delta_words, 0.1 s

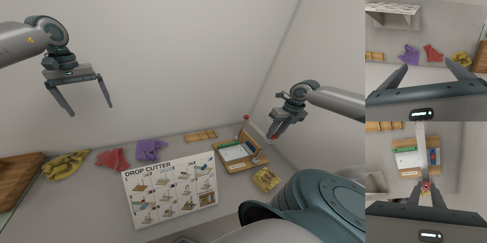R 472 470 440, 0 100 0, 100 0 1, 30. L -380 286 425, 0 100 0, -89 0 -46, 128. Base. Camera 1571, 0 64 76, 100 0 0

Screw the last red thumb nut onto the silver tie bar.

R down 1 tipaway 0 close 14 L right 0 B500500500
